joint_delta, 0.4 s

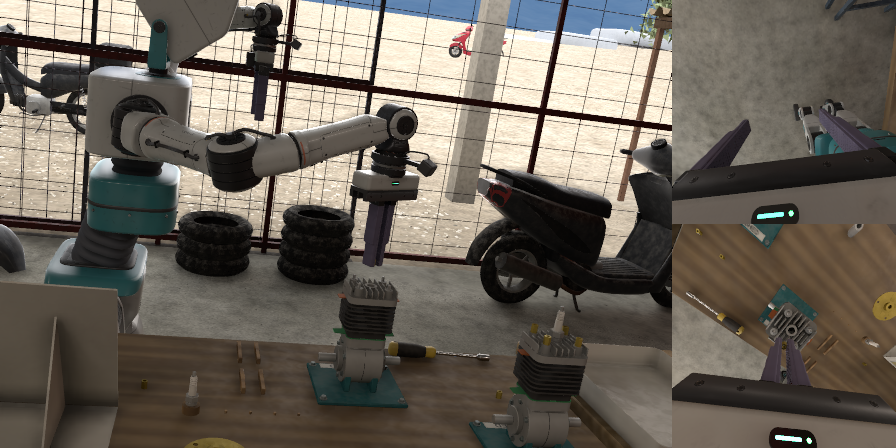R joints 87 58 -68 75 -96 109 -103, 507 -436 252, -1 1 -100, -87 -49 1, 9. L joints -8 127 40 111 -45 99 -139, 324 299 416, 0 0 -100, 0 -100 0, 128. Torso joints 394. Base. Camera 152 -1718 638, 20 95 -24, 98 -17 14

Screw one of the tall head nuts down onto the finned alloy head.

R499460489437476477488491 L500500500500501500500500 B500500500
